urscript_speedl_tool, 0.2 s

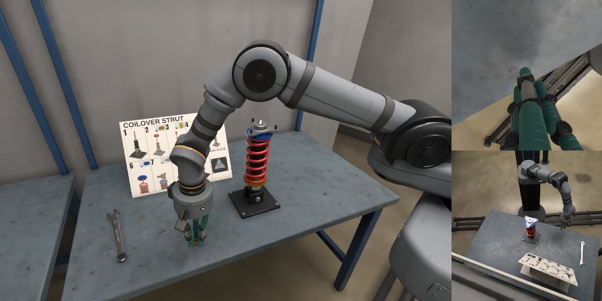R -83 574 448, -2 100 0, 85 1 53, 18. Base. Camera 646, 0 52 86, 100 0 0

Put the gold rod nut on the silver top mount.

speedl(in_tool([0.022, 0.085, -0.196, -0.02, -0.01, -0.72]), a=5)
rq_move(228)
set_base([0.000, 0.000, 0.00])
